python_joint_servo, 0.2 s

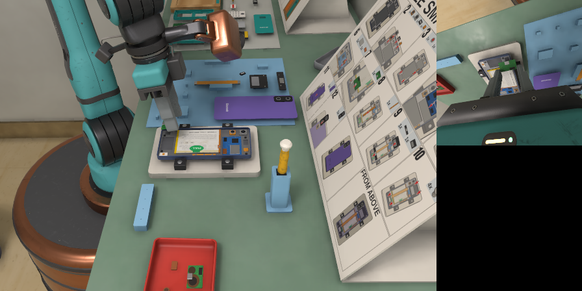R joints 36 -25 126 7 71 -57, 374 -193 919, 20 1 -98, -32 95 -6, 33. Camera 679 -702 1364, -30 69 -66, 93 37 -3
arm.servo_j([0.627, -0.445, 2.202, 0.130, 1.231, -0.992])
arm.gripper.move(0.033)

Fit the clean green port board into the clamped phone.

arm.servo_j([0.679, -0.408, 2.196, 0.157, 1.179, -1.071])
arm.gripper.move(0.029)
